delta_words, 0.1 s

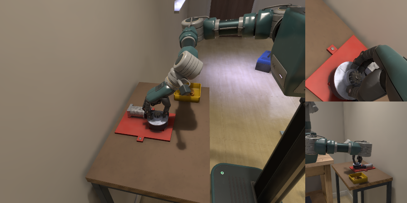R -9 457 506, 0 100 -1, -100 0 4, 31, tips 14 24 124, 24 70 125, 5 70 125, -10 42 56, -22 42 51. Base. Camera 521, -4 61 79, 100 6 0

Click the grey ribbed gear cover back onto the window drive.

R right 1 down 15 away 1 tipaway 0 close 15t504530489i498486496m500485495r500500500l501500501 B500500500
